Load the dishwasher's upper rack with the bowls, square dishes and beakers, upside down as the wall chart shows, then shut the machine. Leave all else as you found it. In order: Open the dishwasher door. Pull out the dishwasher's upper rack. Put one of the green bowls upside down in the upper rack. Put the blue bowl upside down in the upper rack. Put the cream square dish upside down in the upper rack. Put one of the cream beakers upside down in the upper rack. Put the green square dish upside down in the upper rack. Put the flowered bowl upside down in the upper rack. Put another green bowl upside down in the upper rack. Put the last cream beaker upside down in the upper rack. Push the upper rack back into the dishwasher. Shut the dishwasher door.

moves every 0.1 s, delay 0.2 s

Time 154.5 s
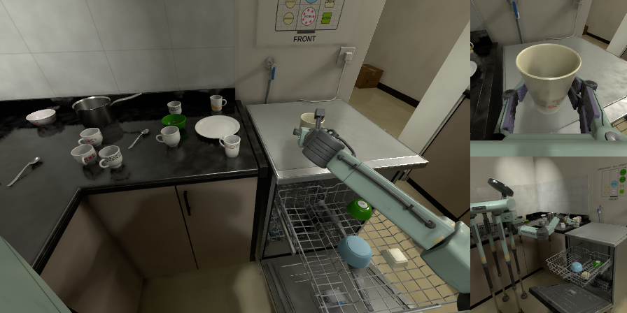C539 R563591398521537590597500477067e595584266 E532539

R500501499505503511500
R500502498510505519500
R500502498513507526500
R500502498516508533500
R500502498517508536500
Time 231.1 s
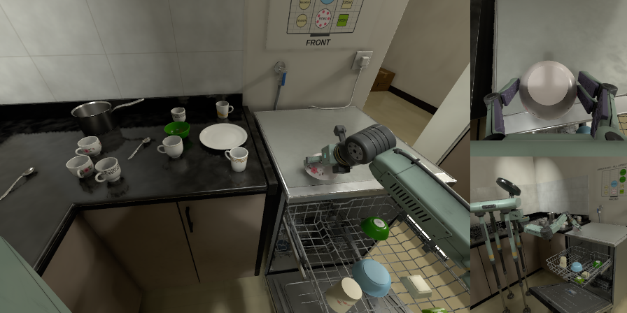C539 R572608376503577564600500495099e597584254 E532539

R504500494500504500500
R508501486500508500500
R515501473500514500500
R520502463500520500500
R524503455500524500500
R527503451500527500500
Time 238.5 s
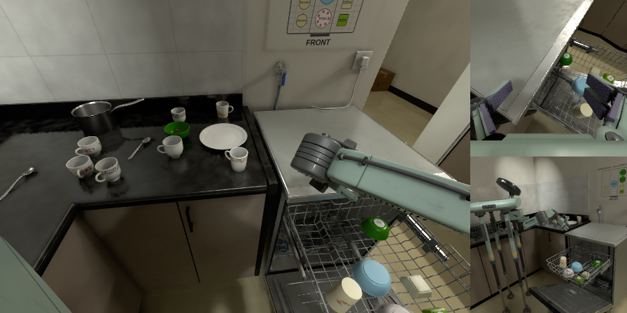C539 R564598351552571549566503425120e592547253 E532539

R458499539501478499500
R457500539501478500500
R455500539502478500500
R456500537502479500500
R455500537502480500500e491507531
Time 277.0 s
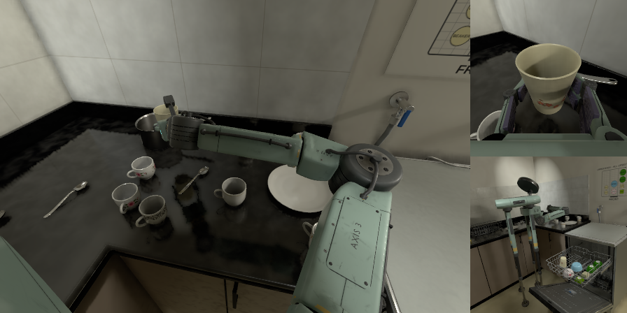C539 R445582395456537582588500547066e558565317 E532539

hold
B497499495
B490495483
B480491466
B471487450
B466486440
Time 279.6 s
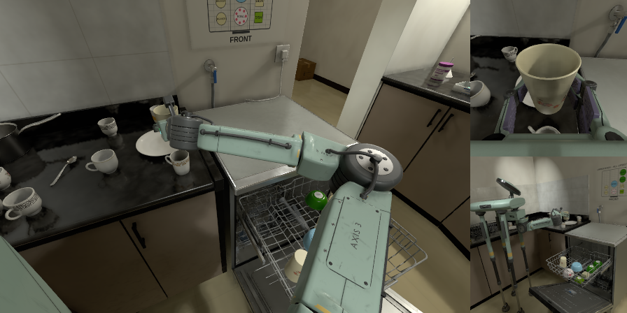C539 R445582395456538582588500547066e558565316 E532539

B479469440
B482474449
B487482463
B494491482
hold
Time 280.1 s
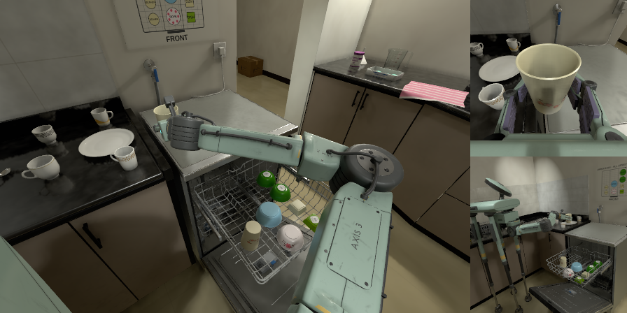C539 R445581395456537582588500548066e559565315 E532539

hold
hold
hold
hold
hold
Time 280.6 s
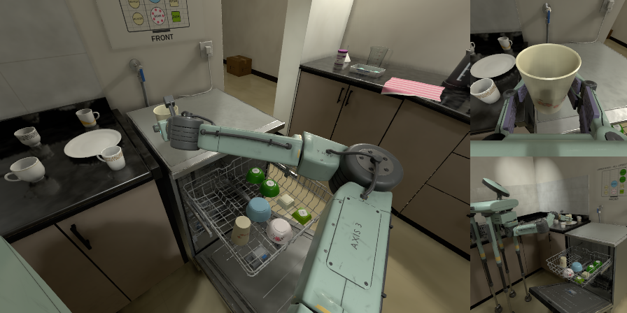C539 R445582395456537582588500547066e558565317 E532539

R501501501499502505500
R501502501497504511500
R503504503495506520500
R504505504493509528500
R505507505491510535500
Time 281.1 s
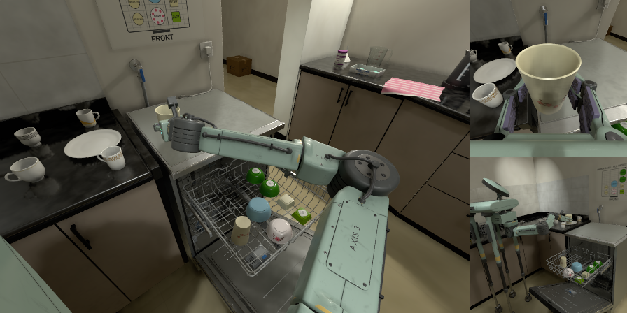C539 R446582396455534582589516542066e559573317 E532539

R504507505490510540500
R505507505490509540500
R505507505489508540500
R505507505489507541500
R506508505488505542500
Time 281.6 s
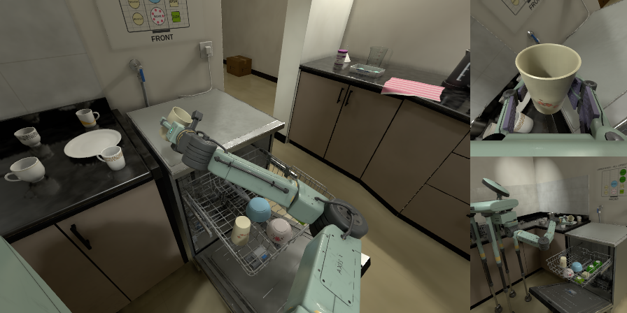C539 R448586398451517586561576520066e556609313 E532539

R506508505489503541500
R505507505489502541500
R505508505488500542500
R506507505488499541500
R506506505488497541500
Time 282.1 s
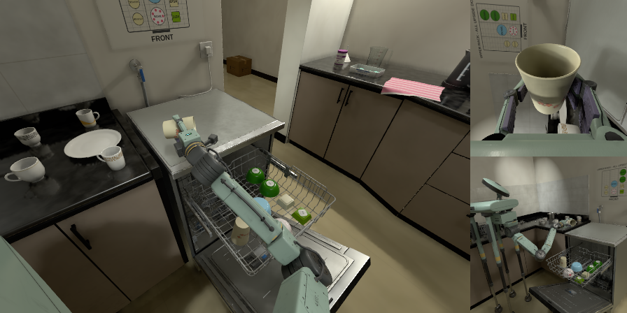C539 R452590401450496586483598495066e540641300 E532539

R505506505488496541500
R506505505488494541500
R506505505489492541500
R506505505489491540500
R505507505489490539500
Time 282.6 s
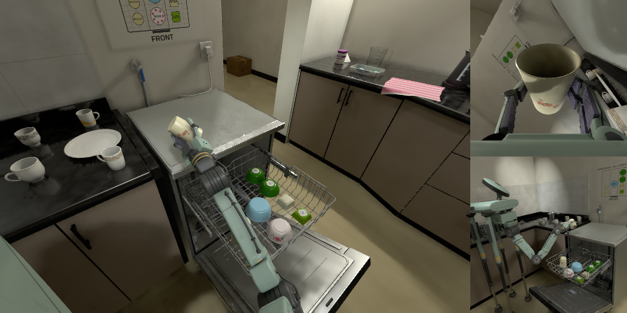C539 R455593404451477584423557471066e525655288 E532539

R505510504490489536500
R505514504491490531500
R504518503493492523500
R502521502496495514500
R501521501498498506500
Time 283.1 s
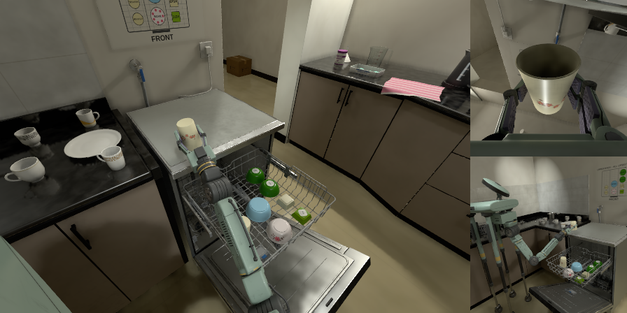C539 R457600406454463581413503451066e521659282 E532539

R500520500
R500516500
R500510500
hold
R500501500
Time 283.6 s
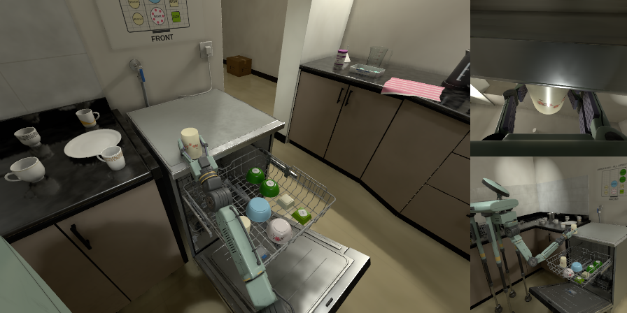C539 R457608406454463580413500450066e525660280 E532539

hold
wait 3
R499500501
hold
hold
hold
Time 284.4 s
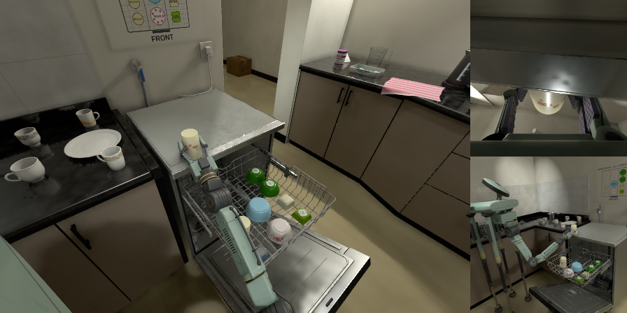C539 R457609406454463580413500450066e525659280 E532539

R500499500500500500520
hold
R500500500
hold
hold
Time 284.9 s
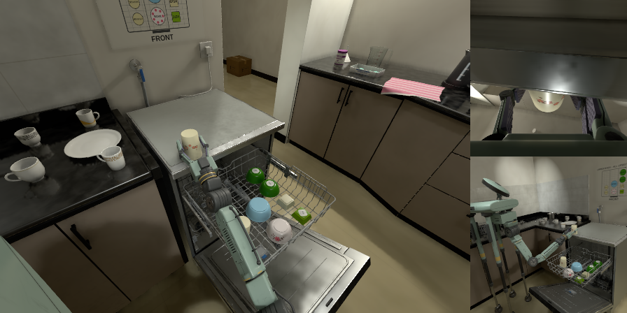C539 R457609406454463580413500450082e525659280 E532539

hold
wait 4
R501498498500500499500
R503494494500501495500
R506487489501503490500
R509480483501505484500
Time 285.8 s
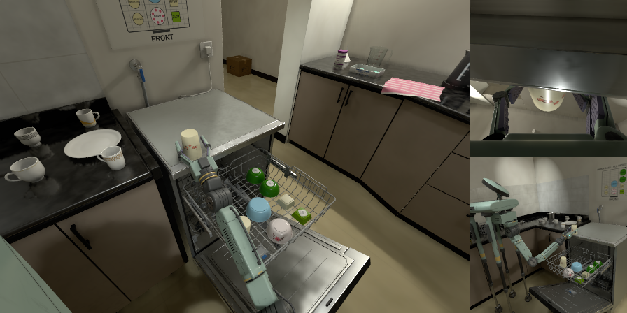C539 R458608405453464581413503451086e525660280 E532539

R511477481501506477500
R512476481502505470500
R508478487503503464500
R503483493503500458500
R500487497503498454500
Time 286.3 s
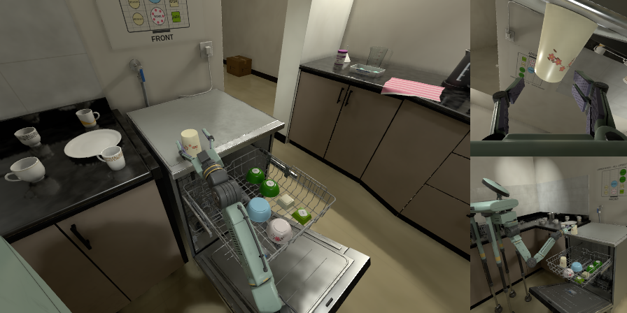C539 R463596396448484584420543459086e530658280 E532539

R500490500502496452500
R499490501502496451500
R500490501502496452500
R499490501503494452500
R499490502502491453500
